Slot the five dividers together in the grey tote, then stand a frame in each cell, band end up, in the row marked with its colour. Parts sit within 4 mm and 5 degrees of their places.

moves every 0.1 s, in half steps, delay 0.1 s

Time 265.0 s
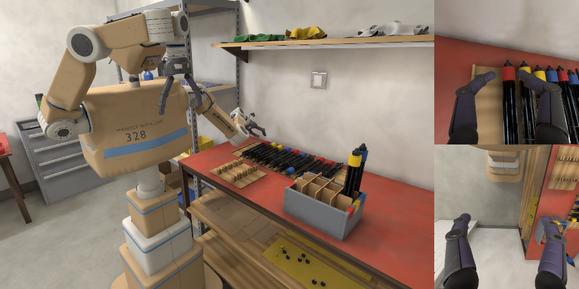C522 R470543441500600500574500568126t500426646i500574647e413494427 L565638621567570526564464432040t500529646i500472646e521606538

hold
hold
hold
hold
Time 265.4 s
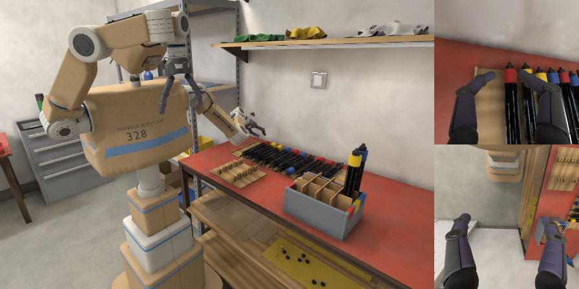C522 R470543442500600500574500568126t500426646i500574647e413494429 L565638622567569527564464432040t500529646i500472646e521606539

hold
hold
hold
L510512493
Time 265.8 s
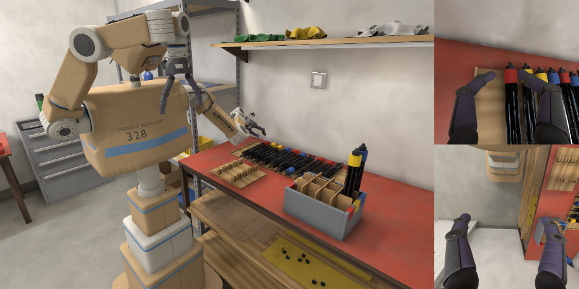C522 R470543442500600500574500568126t500426646i500574647e413494429 L566638622567569527564464432040t500529646i500472646e521606539

L522528491
L527534491500502500500
L524534494
L521530498
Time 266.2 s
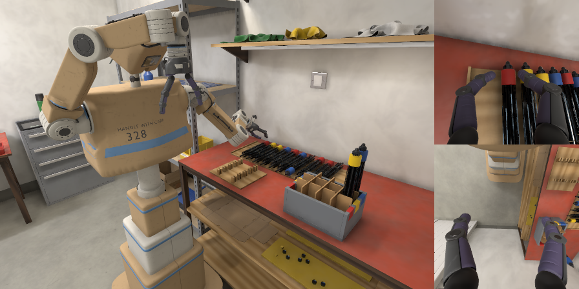C522 R470543442500600500574500568126t500426646i500574647e413494429 L569643620567570526564464432040t500529646i500472646e520607538

L517530499
L515526500
L513522499
L506512500
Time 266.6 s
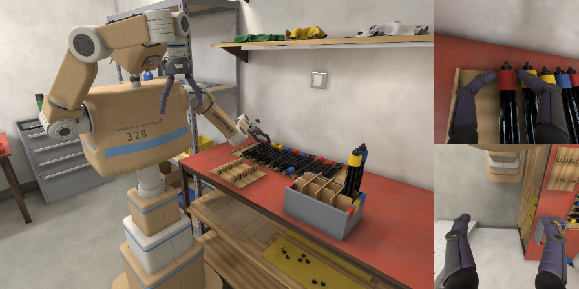C522 R470543442500600500574500568126t500426646i500574647e413494429 L574650620567570526564464432040t500529646i500472646e519607539

hold
hold
L498498501t500495500i500504500
hold
L498500501t500495500i500504500
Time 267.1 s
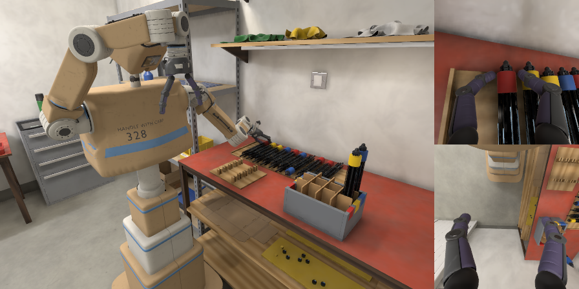C522 R470543442500600500574500568126t500426646i500574647e413494429 L575652620567570526564464432038t500528646i500473646e519607539

Lt500495500i500504500
Lt500499500i500504500
L497496499i500501501
L497494499t500489496i500514495
Lt500478492i500528488
